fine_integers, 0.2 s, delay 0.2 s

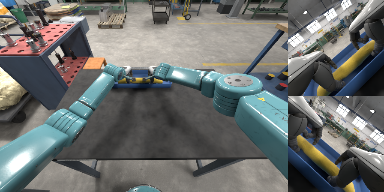R 731 -31 825, 21 15 -97, 97 11 23, 28, tips 15 18 124, 15 79 125, 6 44 74. L 729 93 826, 22 -15 -96, -97 8 -24, 29, tips 15 -16 124, 15 -78 125, 7 -43 71. Base. Head 1 49. Camera 167 1 1307, 66 1 -75, 1 -100 0
73111,-3057,82488,20254,22943,3928,2810,1509,1804,12397,1498,7850,12493,623,4379,7363,72906,9277,82623,-20478,22554,-4007,2931,1514,-1616,12445,1502,-7792,12515,653,-4303,7137,0,0,0,116,8500

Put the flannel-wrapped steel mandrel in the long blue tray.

72789,-3308,84208,20255,22945,3909,3127,1407,1444,12403,1543,7705,12519,617,4400,7427,72563,9491,84334,-20490,22560,-3981,2825,1502,-1647,12459,1515,-7678,12532,653,-4330,7459,1,11,-1,135,8495
